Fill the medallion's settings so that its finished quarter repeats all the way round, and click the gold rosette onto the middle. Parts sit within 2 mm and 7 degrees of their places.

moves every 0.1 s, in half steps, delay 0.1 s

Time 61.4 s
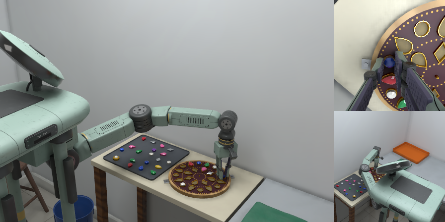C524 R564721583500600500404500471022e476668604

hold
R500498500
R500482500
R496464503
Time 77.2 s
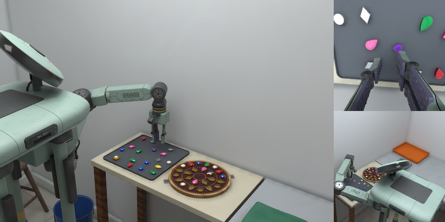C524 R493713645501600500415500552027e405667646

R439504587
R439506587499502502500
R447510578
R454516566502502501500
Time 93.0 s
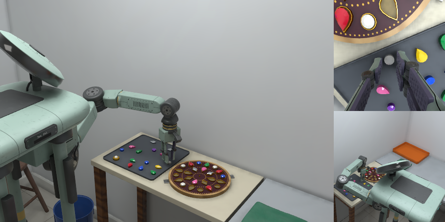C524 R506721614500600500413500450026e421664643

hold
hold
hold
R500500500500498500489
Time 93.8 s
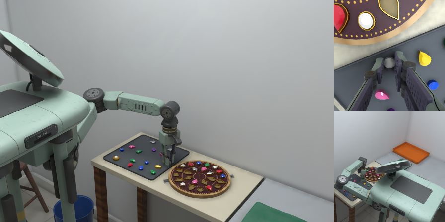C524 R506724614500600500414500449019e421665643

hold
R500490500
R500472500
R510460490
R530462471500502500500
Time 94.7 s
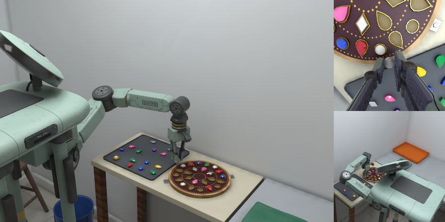C524 R518714602499600500412499452018e432660638

R572492428501506498500
R572492428
R575494428498504499500
R574498429499506497500
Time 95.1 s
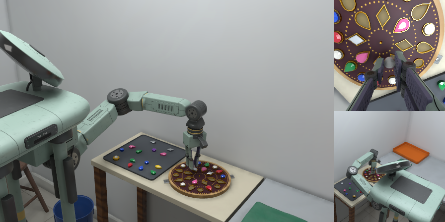C524 R533712587499600500411499455018e451659628

R575502428499506497500
R572504428501506498500
R566508436501506498500
R555516446
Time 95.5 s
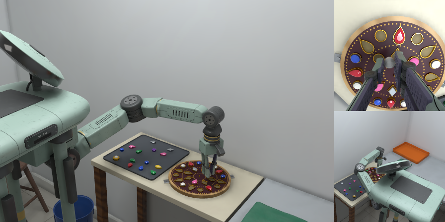C524 R549713572499600500409499460018e467661614

R536522468499502497500
R517524486
R504518497
R500510500500500500500
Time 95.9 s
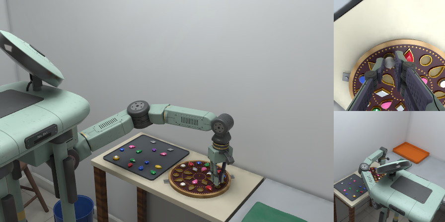C524 R555716566500600500408500461018e474664605

hold
hold
R499508502
R501518503
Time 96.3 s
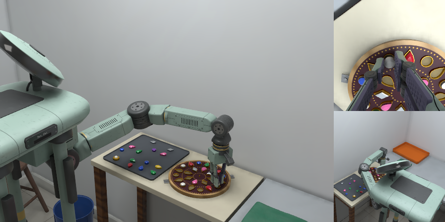C524 R555718566500600500408500461018e474665605

R501520503
R500514500
hold
hold
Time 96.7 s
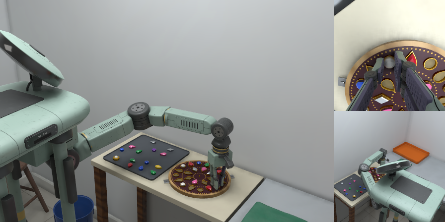C524 R555721566500600500408500461018e475666606

hold
R500500500500500500510
R500500500500500500509
hold
hold
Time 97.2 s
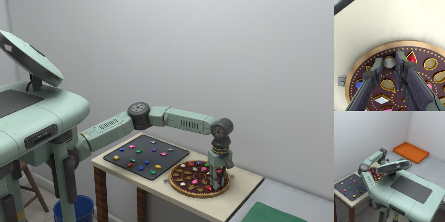C524 R555721566500600500408500461025e475666606

hold
hold
R500490500
R500472500
R485462506
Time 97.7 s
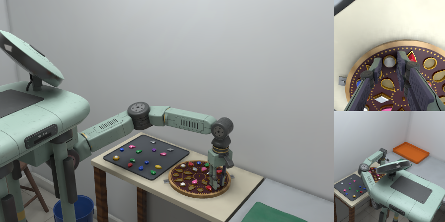C524 R555720566500600500408500461027e474666606

R456466517500496500500
R430478530500490500500
R412486538500488500500
R402492539499488502500
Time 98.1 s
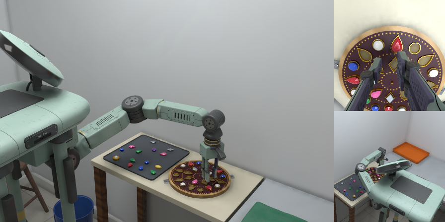C524 R545714570501600500410501457027e468661612

R400496540499488502500
R398498539499488502500
R401500538499488502500
R400500540499486502500
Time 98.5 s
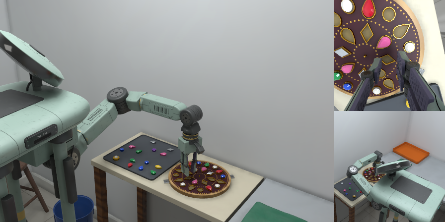C524 R524713578501600500414501449027e451658627

R400502540499486502500
R400504540501488503500
R399506542501488503500
R409510536499488502500
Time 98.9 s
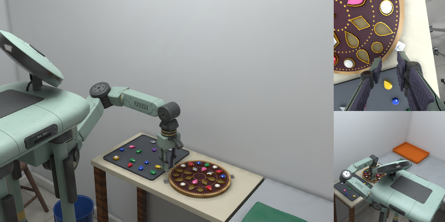C524 R505713586501600500418501442027e430656637

R424516529499490502500
R450522520
R479524509499498502500
R495518502
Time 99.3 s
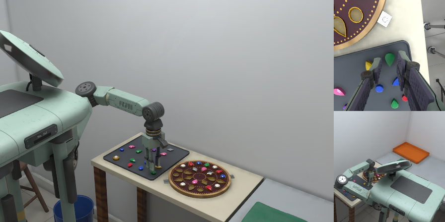C524 R489717592501600500422501437027e414657642

R500508500
R500502500
hold
hold
R500514500
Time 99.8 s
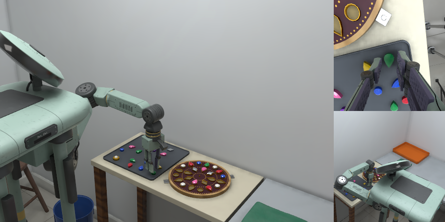C524 R489719592500600500422500437027e413658642

R500526500
R502526501
R502518501
R500510500
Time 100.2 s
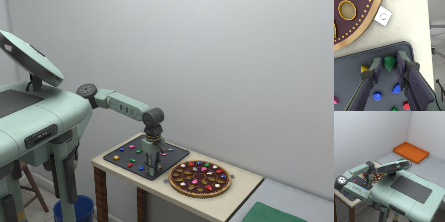C524 R489723592500600500422500437027e414660643

hold
hold
hold
R500500500500500500489
hold
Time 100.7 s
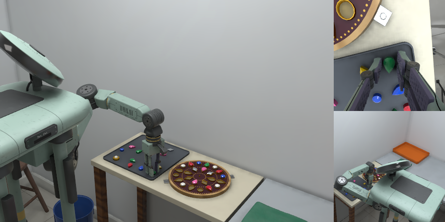C524 R489724592500600500422500437027e414661643

hold
hold
hold
hold
R500490500
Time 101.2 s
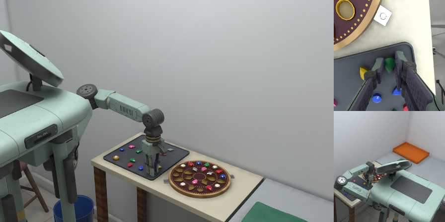C524 R489724592500600500422500437019e414661643

R500470500
R511458501500494500500
R531458502500484500500e526484490
R554466503502474501500e552508493
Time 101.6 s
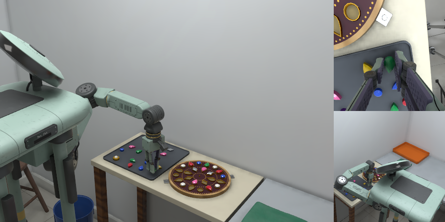C524 R490719592501600500423500436019e414658642

R573474504500468500500e569512488
R586484507500464500500
R588492506500466500500
R580502504501468498500
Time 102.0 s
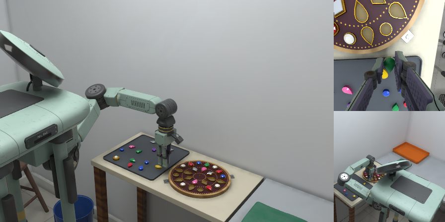C524 R504713593499600500439499421019e427659639

R564516504501472498500
R541524505501480498500
R517526503
R504520500501498498500
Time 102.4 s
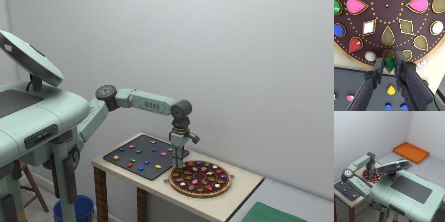C524 R517714594499600500455499411019e437659635

hold
hold
hold
R500508500
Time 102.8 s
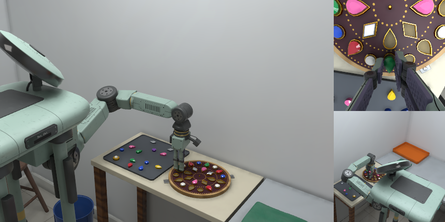C524 R518718594500600500457500410019e438660635

R498516499
R498518499
R500514500
R500508500
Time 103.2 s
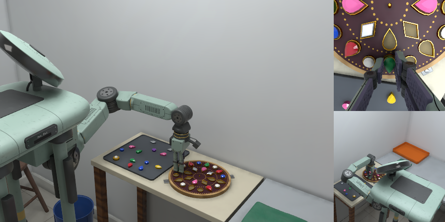C524 R518721594500600500457500410019e438661636

hold
hold
R500500500500498500510
R500500500500498500507
R500500500500500500500
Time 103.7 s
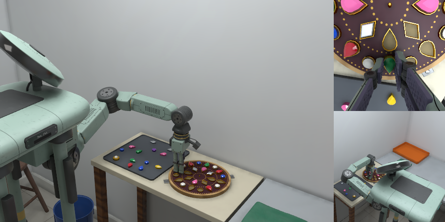C524 R518721594500600500457500410019e438661636

hold
R500490500
R500472500
R485462510
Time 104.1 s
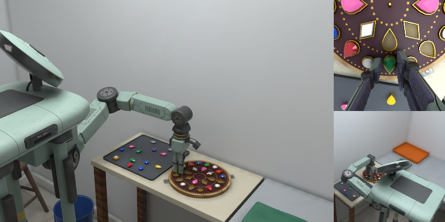C524 R518721594500600500457500410026e438661636

R462468527
R438480545500498500500
R421488554
R411492560
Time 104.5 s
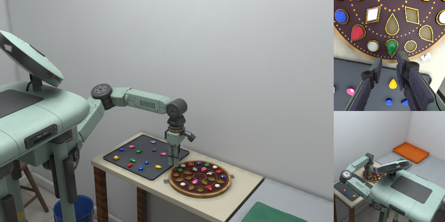C524 R513714598500600500458500409026e429658638

R414494559499498502500
R414498559
R412500563499498502500
R410500562
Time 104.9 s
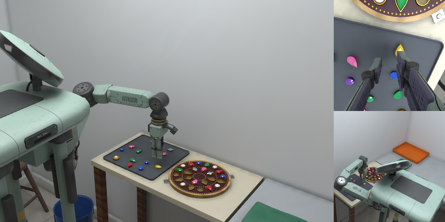C524 R495713610500600500459500409026e407658643

R413500561500498500500
R411502560
R413502561501498503500
R412504563501498503500
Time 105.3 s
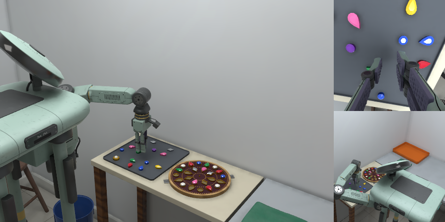C524 R473713625501600500460500408026e385662643

R413508561
R419512555500498500500
R433514545
R455518532
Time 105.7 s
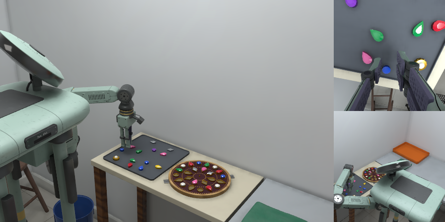C524 R455714637501600500461500408026e365667638

R480522514501500503500
R496518503
hold
R500502500
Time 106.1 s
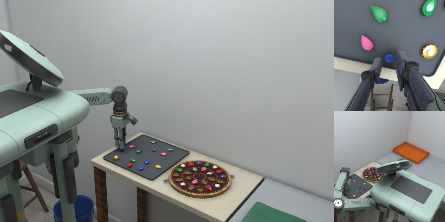C524 R449718641500600500461500408026e360670636

hold
hold
R501514498
R501526498
R500528500
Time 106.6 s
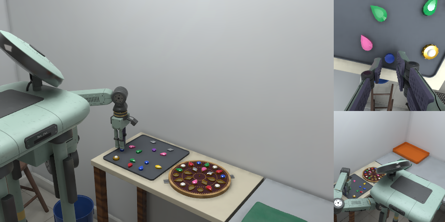C524 R449720641500600500461500408026e360670636

R500520500
R498508499
hold
R500500500
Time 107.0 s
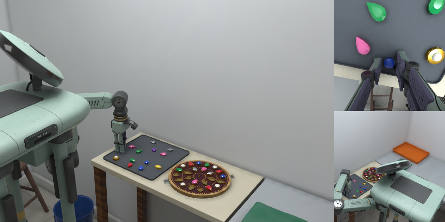C524 R449724641500600500461500408026e360672637

hold
R500500500500500500488
R500500500
hold
hold
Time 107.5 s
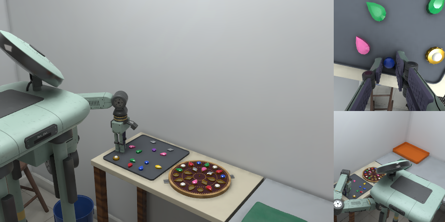C524 R449724641500600500461500408024e360672637

hold
hold
R500498500
R500480500
R504464497
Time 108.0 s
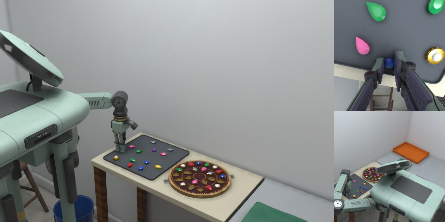C524 R449724641500600500461500408018e360672637

R522462480500498500500
R546468459
R566476443500498500500e570476523
R578484434500496500500
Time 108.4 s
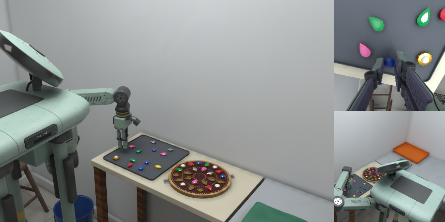C524 R452717638500600500462500407018e365667638

R584488428500496500500
R581490429500496500500
R581492429499496497500
R584494428499496497500
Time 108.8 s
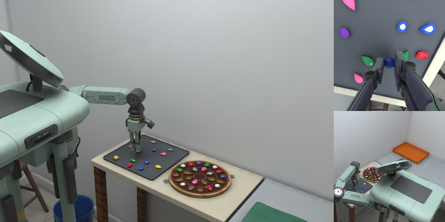C524 R471713623499600501465500406018e384661642

R584496428
R584496428498496499500
R581498429e609506495
R584498428500496500500e614522493
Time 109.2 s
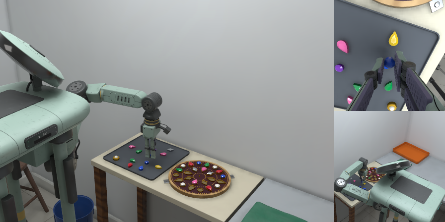C524 R489712607500600500468500405018e406656642

R584504428501496498500e611516482
R580506431
R568512440499498497500
R552518456
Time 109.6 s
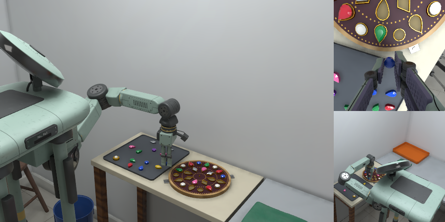C524 R504713594499600500470500405018e429658638

R530522475498498499500
R509522492
hold
R499504502
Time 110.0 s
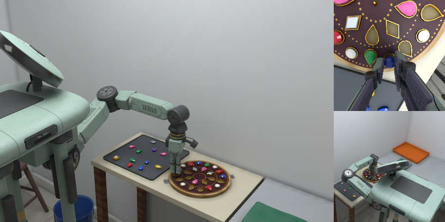C524 R514717586500600500471499404018e438660635

hold
hold
R500510500
R500518500
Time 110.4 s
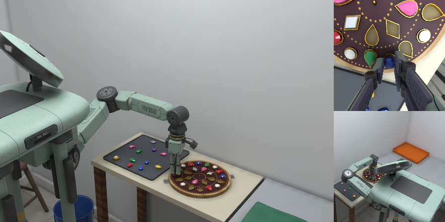C524 R514718586500600499471499404018e438660635

R500520500
R500514500
hold
hold
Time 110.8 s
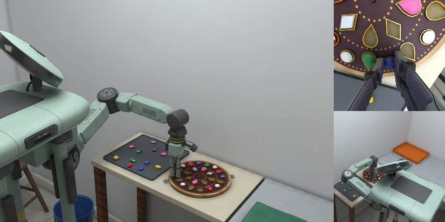C524 R514721586500600500471500404018e438662636

R500502500500500500510
R500502500500500500504
hold
hold
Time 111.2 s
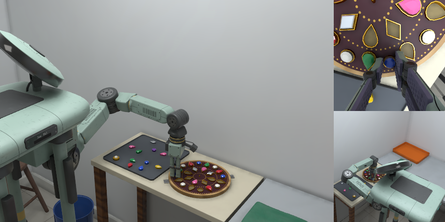C524 R514721586500600500471500404022e438662636

R500498500
R500482500
R496466503
R478464522500496500500
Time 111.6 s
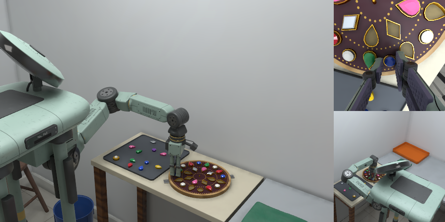C524 R514719586500600499471500404022e438661636

R460474546502492501500
R444484567500490500500
R436490577500490500500
R432494581500488500500
